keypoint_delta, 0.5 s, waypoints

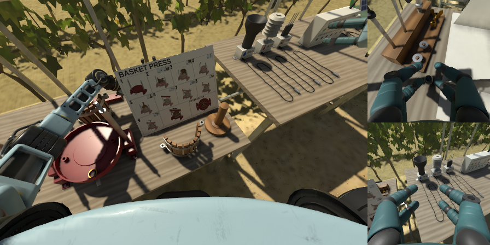R 445 206 420, -4 48 88, 100 0 5, 40, tips 19 -28 131, 19 28 131, -19 28 131, -19 -28 131. L -219 540 524, 56 71 43, 62 -1 -78, 20, tips 19 18 131, 19 -19 131, -19 -19 131, -19 19 131. Base. Camera 602, 0 86 52, 100 0 0

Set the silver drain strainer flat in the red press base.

R500500500t500500499i500500500m500500500r500500500 L505506504487501516513501484t500489500i500511500m500508500r500492500 B500500500
